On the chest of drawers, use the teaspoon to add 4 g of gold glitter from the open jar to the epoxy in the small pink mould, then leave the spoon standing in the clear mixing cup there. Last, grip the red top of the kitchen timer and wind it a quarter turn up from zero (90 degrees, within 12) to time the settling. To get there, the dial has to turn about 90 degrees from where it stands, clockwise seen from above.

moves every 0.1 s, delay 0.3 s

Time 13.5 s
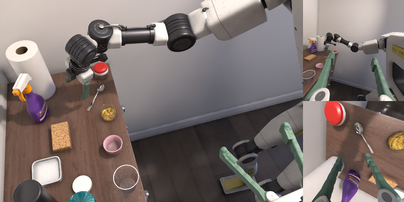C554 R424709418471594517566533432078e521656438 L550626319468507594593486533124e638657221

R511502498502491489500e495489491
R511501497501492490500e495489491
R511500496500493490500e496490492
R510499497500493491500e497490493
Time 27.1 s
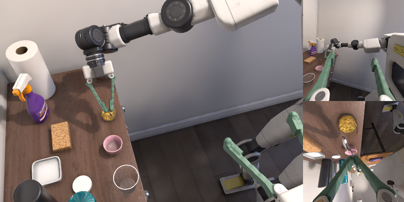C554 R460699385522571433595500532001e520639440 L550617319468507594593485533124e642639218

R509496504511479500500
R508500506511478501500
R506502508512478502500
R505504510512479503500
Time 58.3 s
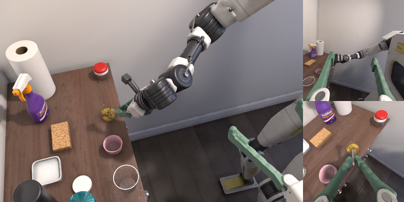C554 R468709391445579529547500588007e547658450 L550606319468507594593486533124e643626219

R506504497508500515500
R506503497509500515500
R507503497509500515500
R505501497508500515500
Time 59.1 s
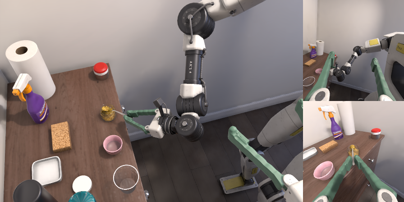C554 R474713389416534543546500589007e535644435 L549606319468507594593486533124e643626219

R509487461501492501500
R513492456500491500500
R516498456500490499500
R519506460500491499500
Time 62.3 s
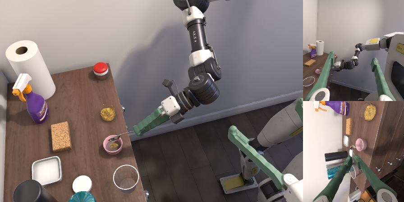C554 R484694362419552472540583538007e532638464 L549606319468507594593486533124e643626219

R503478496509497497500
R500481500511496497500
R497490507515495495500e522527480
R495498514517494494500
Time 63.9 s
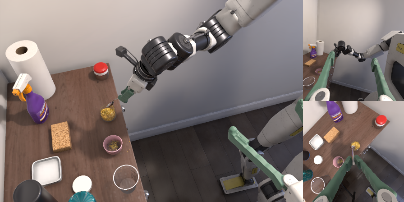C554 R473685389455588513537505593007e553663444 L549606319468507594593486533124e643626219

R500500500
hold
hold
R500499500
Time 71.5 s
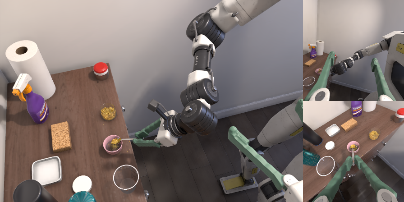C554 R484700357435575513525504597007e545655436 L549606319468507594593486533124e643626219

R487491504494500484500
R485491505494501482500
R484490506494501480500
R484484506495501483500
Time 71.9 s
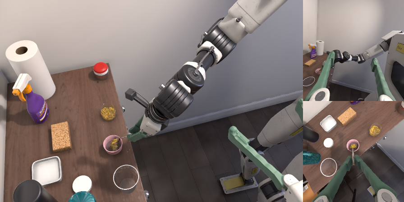C554 R480696359456589507526506596007e555662427 L550606319468507594593486533124e643626219

R486474507497501489500
R486472516499503496500
R484481532503508504500e487498520
R484495542507513510500
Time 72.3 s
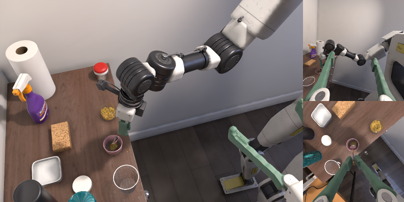C554 R474692361481598498528507596007e553655412 L550606319468507594593486533124e643626219

R490506542509516513500
R499513535510517513500
R505515527510516512500
R507514518509514509500
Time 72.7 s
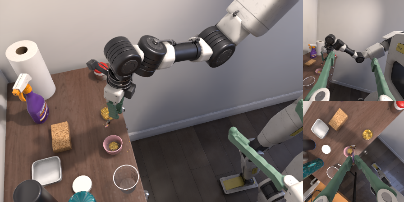C554 R467683373480598503539505592007e548653418 L550606319468507594593486533124e643626219

R506513510506509505500
R503509505503505502500
R501505502
hold
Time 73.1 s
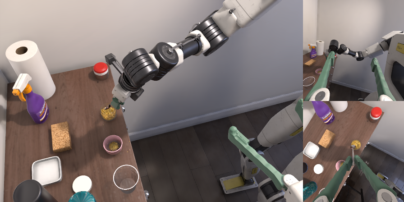C554 R468688385466592522558502582007e546657434 L550606319468507594593486533124e643626219

hold
R499500502496499498500
R497500505491499495500
R495500507488499493500
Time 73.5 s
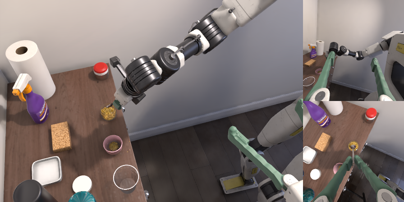C554 R469691387465589528563500578007e546656436 L549606319468507594593486533124e643626219

R495501508486498492500
R493502510485498491500
R492503511486499490500
R492504511486499490500
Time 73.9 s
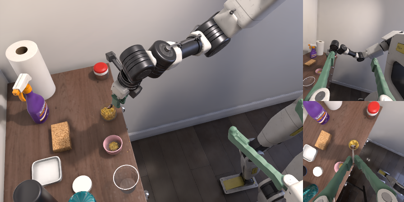C554 R468692389471594516562505578007e550659434 L550606319468507594593486533124e643626219

R492506510486498491500
R495509508487498495500
R499512507489499500500
R503514506491500504500
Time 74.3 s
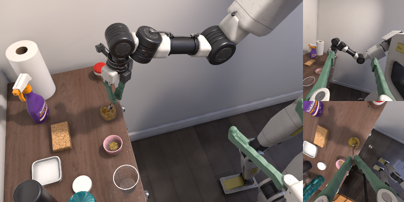C554 R465693393485599496562513578007e552660425 L550606319468507594593486533124e643626219

R504514503493501506500
R505511500499503511500
R505508497504505515500
R505506495506507515500
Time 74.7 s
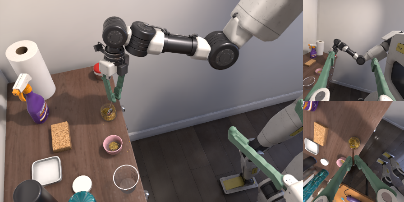C554 R463697397491597476560525576007e556661420 L549606319468507594593486533124e643626219

R503506494506509514500
R502506493506509513500
R501507493507509512500
R500507493510506509500
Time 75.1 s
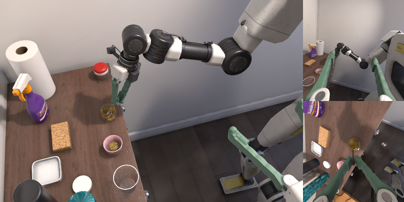C554 R466702396469593479559536572007e569670424 L550606319468507595593486533124e643626219

R500506493514501505500
R500506494516499503500
R500507495517499501500
R499507495518499499500
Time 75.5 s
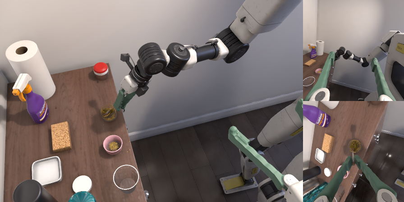C554 R466705393451587496562538569007e569673444 L550606319468507594593486533124e643626219

R499506495518499498500
R500506495516499500500
R502505494515500502500
R503504493513502506500
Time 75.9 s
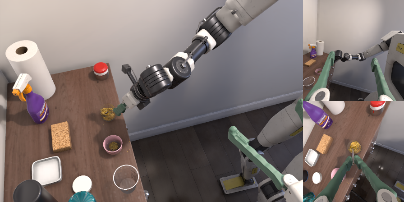C554 R466708391448583519560520578007e553663449 L550606319468507594593486533124e643626219

R504504492512503509500
R504505494512503511500
R504504495512502512500
R506503497512501512500
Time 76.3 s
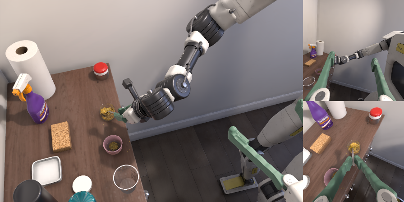C554 R467710388445574538560504580007e543655441 L549606319468507594593486533124e643626219

R507503498512501513500
R507502498512501514500
R506501498511500514500
R505496498510499513500
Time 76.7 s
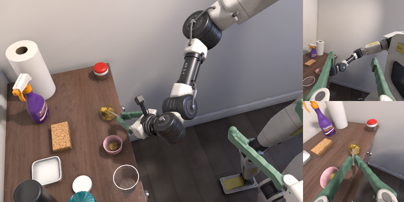C554 R469712386434554552562500578007e540649431 L549606319468507594593486533124e643626219

R504491497509498511500
R509493486506492508500
R518500472503486504500
R522503463501483501500
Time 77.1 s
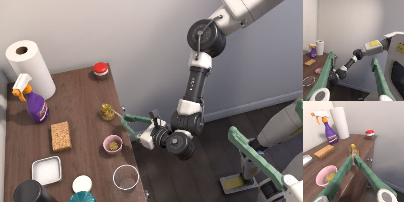C554 R471712385425529560562500578007e542648419 L549606319468507594593486533124e643626219

R521502458500483499500
R520500458500485499500
R518498460500487499500
R512500468500490499500
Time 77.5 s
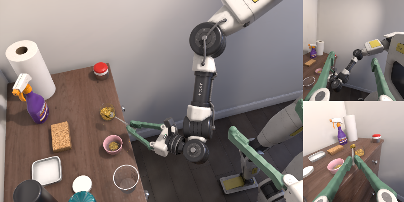C554 R478711375413519546547500589007e542646416 L550606319468507594593486533124e643626219

R507503479500494500500
R504503491
R501501497
hold
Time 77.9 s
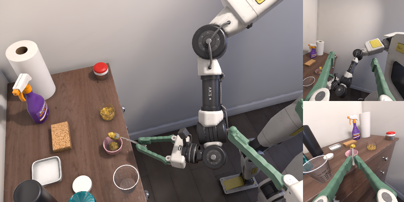C554 R485711359406520529529500596007e543644410 L549606319468507594593486533124e643626219

hold
hold
hold
R500499500499500499500
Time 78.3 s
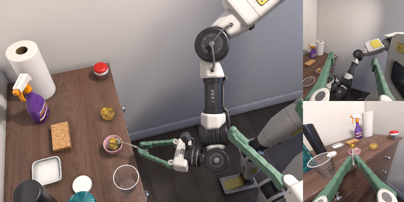C554 R486712355405520526526500597007e544645409 L550606319468507594593486533124e643626219

R501497500498500496500
R501494501496500491500
R501491501494500485500
R500488502492500481500
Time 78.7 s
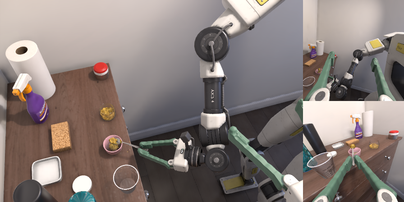C554 R487712355406521525526500597007e544644409 L550606319468507594593486533124e643626219

R499486502492500480500
R498487502492500481500
R496488502492500483500
R494488502493500485500
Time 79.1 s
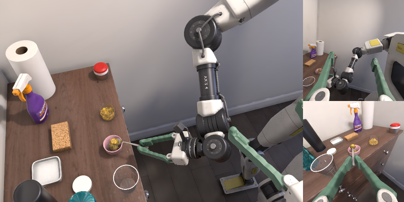C554 R487708355411539523526502596007e537643421 L550606319468507594593486533124e643626219

R494489502493500486500
R493490502493500486500
R492490503494500486500
R491490504494500486500
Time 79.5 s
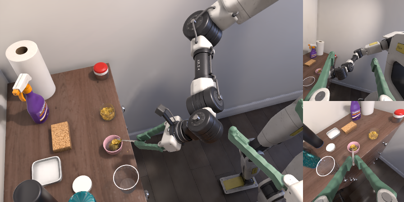C554 R485702356429568516528507596007e541651434 L550606319468507594593486533124e643626219

R490491504493501485500
R489491505493501484500
R488491506494501484500
R486490506493501483500
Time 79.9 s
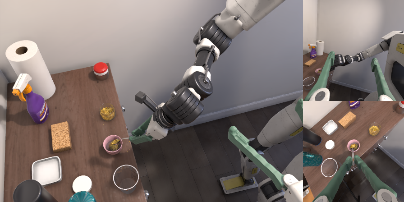C554 R482697358447584508529510595007e551661433 L550606319468507594593486533124e643626219

R485489506492501482500
R491484501492503486500
R499477493492508492500
R508474483492514498500
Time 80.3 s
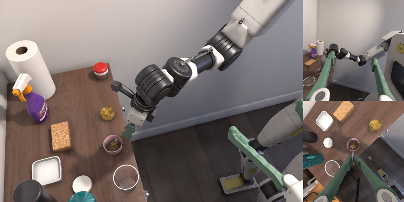C554 R477693360471596498533512594007e557661419 L550606319468507594593486533124e643626219

R516477474491520503500e506503497
R520482468491522505500e508506501
R518486466491522505500e506505500
R516489463491522505500
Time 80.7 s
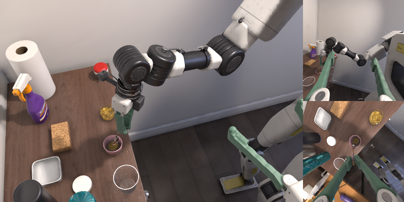C554 R476685357484598487546519587007e556656409 L549606319468507594593486533124e643626219

R514492461491522505500
R512494462492519506500
R509499466493516505500
R506504475494512504500
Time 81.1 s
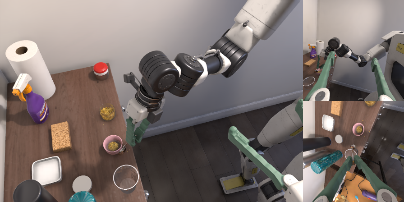C554 R484678342471594481570534563007e558658410 L550606319468507595593486533124e643626219

R503506484496507502500
R501505493498503501500
R500502498
hold
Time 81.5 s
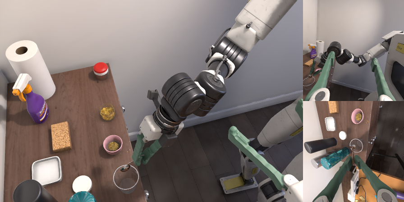C554 R488677327458589481580546539007e557656407 L550606319468507594593486533124e643626219

hold
hold
hold
hold
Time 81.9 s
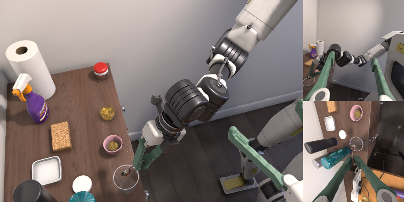C554 R488679326457588481581547536007e558656407 L549606319468507594593486533124e643626219

hold
Re502502502
hold
R500502500
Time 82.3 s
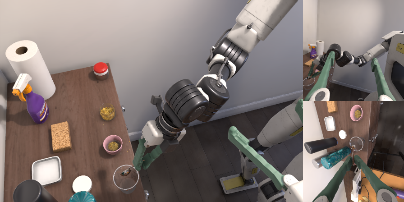C554 R488679326457588481581547536007e558656407 L549606319468507594593486533124e643626219

R500510500500500499500
R499517500
R499522501500500499500
R499523501e507508505
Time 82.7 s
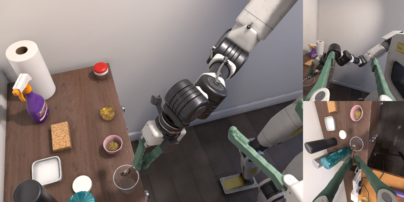C554 R488679326457588481580547536007e558657407 L549606319468507594593486533124e643626219

R499523500e506508506
R498524501e505507506
R498524501
R499523500500500501500
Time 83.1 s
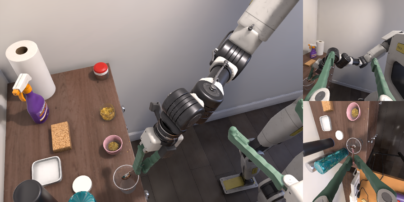C554 R488688326458589481581546536007e561659408 L550606319468507594593486533124e643626219

R500520500500500502500
R499514501
R499507501
hold
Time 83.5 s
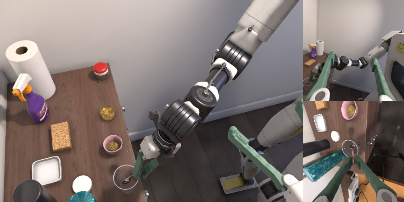C554 R487697326459589481581546536007e563661410 L549606319468507594593486533124e643626219

R501500499
hold
hold
R500500500500500500510
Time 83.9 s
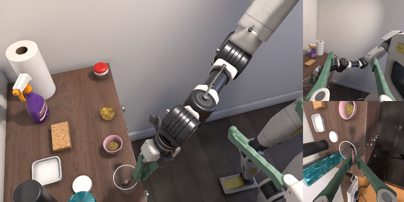C554 R487702326457588481580547536007e563662411 L549606319468507594593486533124e643626219

hold
hold
hold
hold
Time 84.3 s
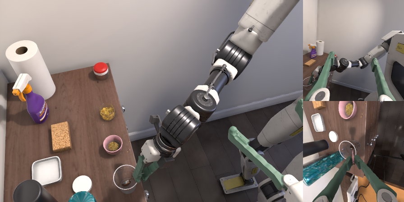C554 R487703326457588481580547536007e563662411 L550606319468507594593486533124e643626219

hold
hold
R503492502500500500540
R507484503500500500540
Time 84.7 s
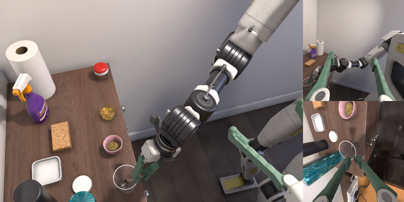C554 R487703326457588481580547536017e563662411 L550606319468507594593486533124e643626219

R510478504500500500540
R511474506500500500540
R507470507502498500540
R503470509505494499529
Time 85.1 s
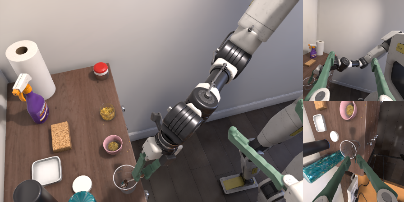C554 R489699326457588481580547536026e563663412 L549606319468507594593486533124e643626219

R499473516510488499500
R496479524514482500500
R493487530516480501500
R492492532516479502500
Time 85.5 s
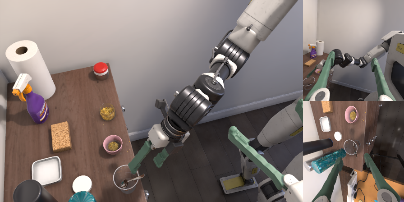C554 R492688329457588481579547539075e562662413 L550606319468507594593486533124e643626219

R490496533516479504500
R489499534515480506500
R487501537514480507500
R486503539514479508500
